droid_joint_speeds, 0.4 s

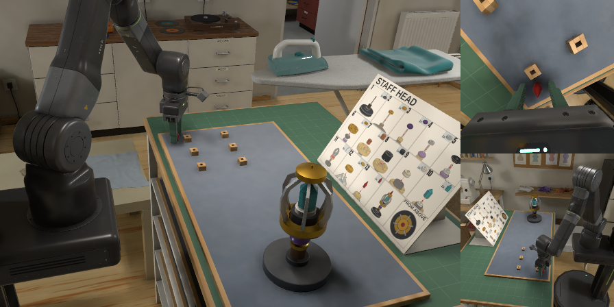R joints -51 41 99 -1 39 79, 384 301 891, 0 0 -100, -45 -89 0, 44. Torso joints 490. Base. Camera 146 -908 1539, 28 82 -50, 95 -30 4

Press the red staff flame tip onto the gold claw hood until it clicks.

[0.00, 0.01, -0.01, 0.00, 0.00, 0.00, 0.96, 0.000, 0.000, 0.000, 0.000]
